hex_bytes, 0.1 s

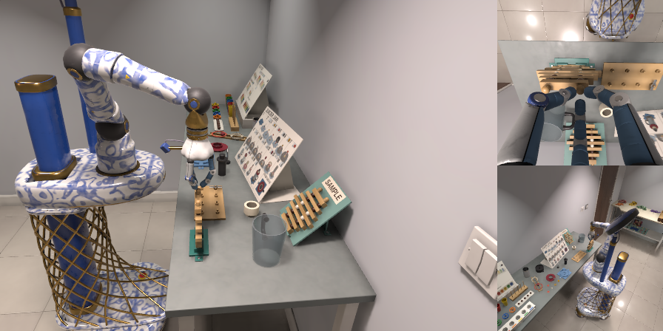R -127 494 851, -1 100 -1, 37 1 93, 14, tips 0 -15 146, 14 8 147, -12 7 147. Base. Camera 701, 2 45 89, 100 -5 0

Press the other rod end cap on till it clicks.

800800800800800800F5480080F8007ED7F78018107F6801800800800
